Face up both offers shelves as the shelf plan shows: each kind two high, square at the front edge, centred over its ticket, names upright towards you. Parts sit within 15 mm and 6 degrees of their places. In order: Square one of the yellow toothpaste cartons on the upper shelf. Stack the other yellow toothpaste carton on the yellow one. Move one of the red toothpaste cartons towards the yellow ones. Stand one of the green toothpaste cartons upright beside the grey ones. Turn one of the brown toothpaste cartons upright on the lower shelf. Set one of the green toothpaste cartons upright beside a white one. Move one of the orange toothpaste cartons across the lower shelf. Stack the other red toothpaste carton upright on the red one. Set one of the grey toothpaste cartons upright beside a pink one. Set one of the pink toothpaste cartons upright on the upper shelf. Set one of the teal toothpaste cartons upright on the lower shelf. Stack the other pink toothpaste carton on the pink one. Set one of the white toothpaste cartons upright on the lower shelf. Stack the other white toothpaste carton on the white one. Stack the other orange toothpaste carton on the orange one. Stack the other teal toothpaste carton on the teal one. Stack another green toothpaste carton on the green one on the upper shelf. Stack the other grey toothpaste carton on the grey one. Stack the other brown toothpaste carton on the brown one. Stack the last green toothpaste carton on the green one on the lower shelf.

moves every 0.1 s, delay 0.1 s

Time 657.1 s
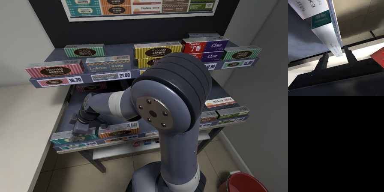C545 R422626317436576488518499402053e515530285 E490546

R514451500499500500500
R518455501498501500500
R517461509
R514470518499500499500
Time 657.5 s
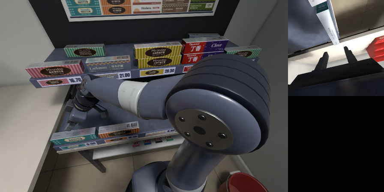C545 R426606317436576488517499402053e527527277 E490546

R511479522500499498500
R508485522501499499500
R504492513
hold
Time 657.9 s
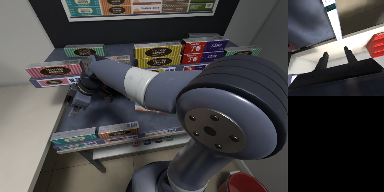C545 R432594325437576488517499402053e529526277 E490546

hold
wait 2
R501500500
R501504500e500504500
R501512500e500512500
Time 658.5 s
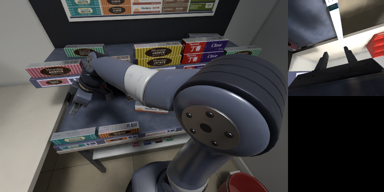C545 R432593327437576488518499402053e528526278 E490546

R500520500e499519500
R500524500e499521501
R501525500e499521501
R501521500e500521500
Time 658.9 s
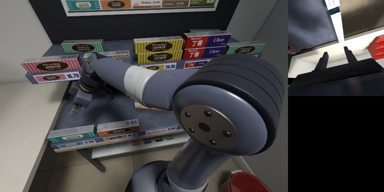C545 R432594327437576488518499402053e528527278 E490546

R501520500e500521500
R501519500e500520500
R501515500e501520499
R501507499e502515498
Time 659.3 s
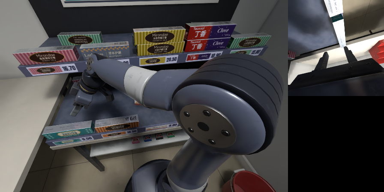C545 R432594327437576488518499402053e528527278 E490546

R501501499
hold
hold
hold
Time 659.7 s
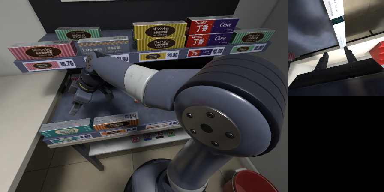C545 R432592327437576488518499402053e529526278 E490546

R499503507508498499507
R497506514517495498500
R495508520526492496500
R494510526532490494500
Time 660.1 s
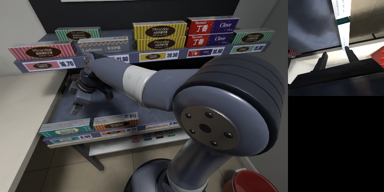C545 R431594330438578495521511403060e528527278 E490546

R493510530535489492500
R493510532536489490500
R493509533536489488500
R493508533535489487500
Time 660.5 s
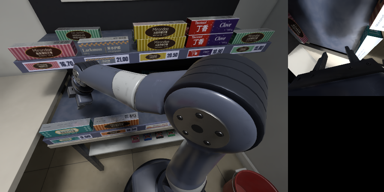C545 R429598341444580522537547420060e525527279 E490546

R493506533533490486500
R493505533530491485500
R492504536528492484500
R491503540528492482500
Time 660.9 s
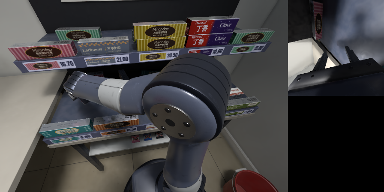C545 R425602357455570555562569463060e517529282 E490546

R491504546528493480500
R489504554529493478500
R487503560527494477500
R486502564525495477500
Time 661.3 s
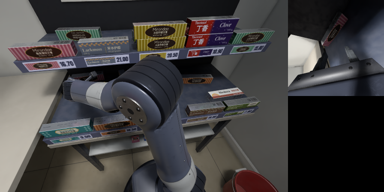C545 R420604377465554577583555499060e504535291 E490546

R487501563520495478500
R488500559514496479500
R490498553510497482500
R491498545506497485500
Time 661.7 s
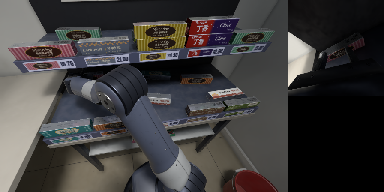C545 R413605403474540588596522519060e490547305 E490546

R494497536504498488500
R496498526503499491500
R499498514502499495500
hold
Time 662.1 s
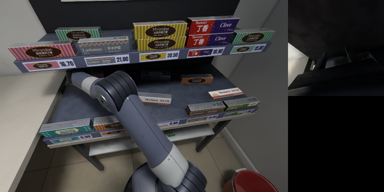C545 R409604419478538590597502523060e484558314 E490546

R501498500
hold
R501500500
R501506499
R501513499
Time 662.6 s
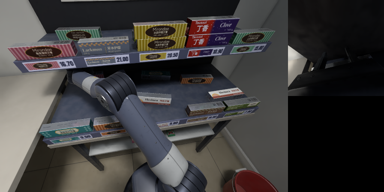C545 R409604420478538590597500523060e483558315 E490546

R501514499
R501511498
R502504491
R504501481
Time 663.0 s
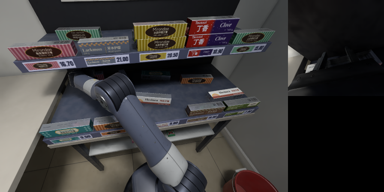C545 R409610420478538590597500523060e483560316 E490546

R506501471
R507501465
R507501462
R508501460
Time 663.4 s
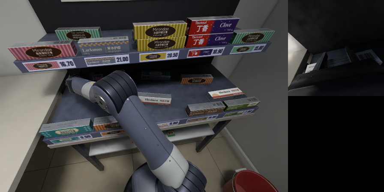C545 R410610411478537590597501523060e485553310 E490546

R508501460
R508500459
R508500460
R508500460
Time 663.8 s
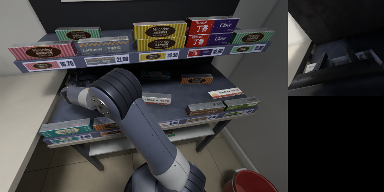C545 R414610392478537590597501523060e488546300 E490546

R508500463
R507500466
R506500472
R504498478
